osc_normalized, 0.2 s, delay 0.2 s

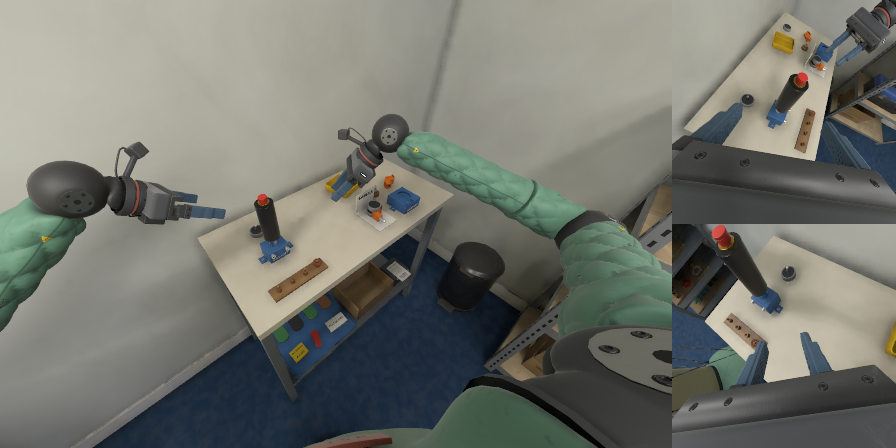R 681 -211 997, 15 60 -78, 94 -32 -7, 46. L 643 113 1061, 36 -69 -62, -82 -56 14, 110. Base. Camera 139 -27 1422, 68 -23 -69, -32 -95 0

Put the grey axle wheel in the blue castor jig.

[0.176, 0.196, -0.112, -0.010, -0.016, 0.147, 0.17, 0.000, 0.000, 0.000, 0.000, 0.000, 0.000, -1.00, 0.000, 0.000, 0.000]
